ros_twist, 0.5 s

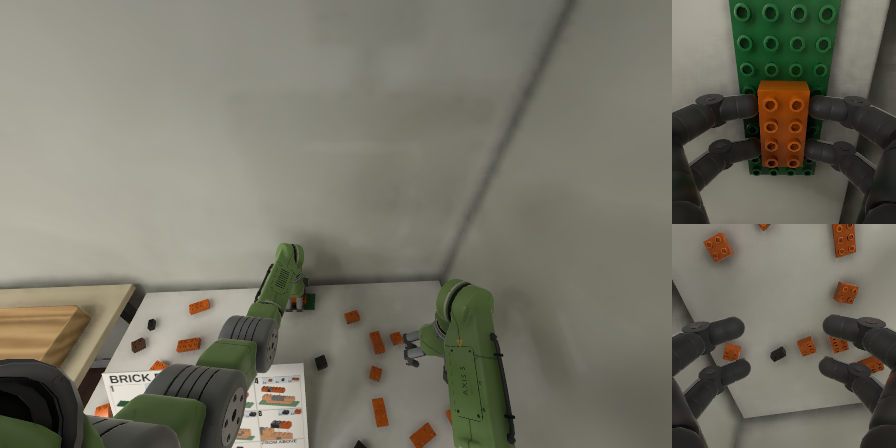R 381 -183 938, 0 0 -100, 0 100 0, 55, tips 18 -35 135, 18 35 135, -18 35 135, -18 -35 135. L 598 215 748, 1 1 -100, 99 12 1, 32, tips 18 23 129, 18 -24 129, -18 -24 129, -18 23 129. Base. Camera 115 11 1612, 72 9 -69, 13 -99 0

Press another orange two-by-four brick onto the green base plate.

right_twist: {linear: {x: -0.001, y: 0.000, z: 0.000}, angular: {x: 0.00, y: 0.00, z: 0.00}}
right_gripper: {position: 0.055}
right_thumb: {thumb_x: 0.000, thumb_y: 0.000, thumb_z: 0.000}
right_index: {index_x: 0.000, index_y: 0.000, index_z: 0.000}
right_middle: {middle_x: 0.000, middle_y: 0.000, middle_z: 0.000}
right_ring: {ring_x: 0.000, ring_y: 0.000, ring_z: 0.000}
left_twist: {linear: {x: -0.038, y: 0.105, z: 0.072}, angular: {x: 0.00, y: 0.00, z: 0.91}}
left_gripper: {position: 0.055}
left_thumb: {thumb_x: 0.000, thumb_y: 0.023, thumb_z: 0.010}
left_index: {index_x: 0.000, index_y: -0.019, index_z: 0.013}
left_middle: {middle_x: 0.000, middle_y: -0.021, middle_z: 0.014}
left_ring: {ring_x: 0.000, ring_y: 0.023, ring_z: 0.012}
cmd_vel: {linear: {x: 0.000, y: 0.000}, angular: {z: 0.000}}
